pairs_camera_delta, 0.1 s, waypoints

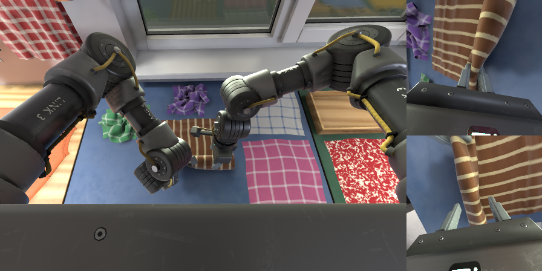R 38 71 684, -17 47 86, -6 -88 47, 64. L -92 88 701, 15 -4 99, 4 100 4, 18. Base. Head 0 62. Camera 1475, 0 -47 -88

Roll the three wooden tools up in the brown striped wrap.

R: position x=+0 y=+7 z=+0 rotation rx=+17.7 ry=-0.8 rz=+0.5 grip=-3 | L: position x=+0 y=+0 z=+1 rotation rx=-0.4 ry=-0.1 rz=+0.1 grip=-2 | base forward=+0 left=+0 turn_left=+0.0 | head pan=-0.2 tilt=+0.0
